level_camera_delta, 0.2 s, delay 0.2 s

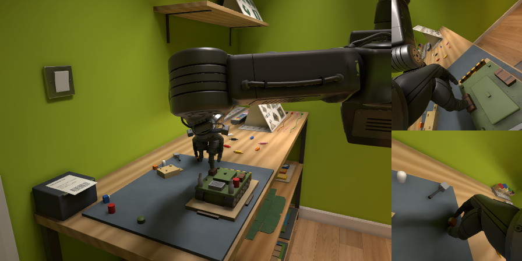R 5 387 1000, 1 100 0, -35 0 94, 15, tips 13 20 104, 13 59 105, 5 37 62, -8 34 56, -18 33 50. L 55 316 777, 0 100 0, -45 0 -89, 26, tips 13 -13 104, 12 -66 105, 6 -37 62, -9 -34 54, -18 -33 49. Base. Camera 411, 0 27 96, 100 2 0

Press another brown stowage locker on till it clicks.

R501500500500500500499t500500500i500500500m500500500r500500500l501499501 L502516503500500500501t500500500i500500500m500500500r500500501l500500500 B500500500
